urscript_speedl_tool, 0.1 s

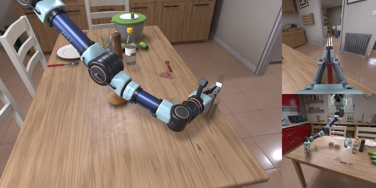R 294 464 640, 73 -1 69, 69 -1 -73, 6. Base. Camera 1344, 0 60 80, 100 0 0

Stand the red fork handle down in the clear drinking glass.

speedl(in_tool([0.000, 0.000, 0.000, 0.00, 0.00, 0.00]), a=5)
rq_move(255)
set_base([0.000, 0.000, 0.00])
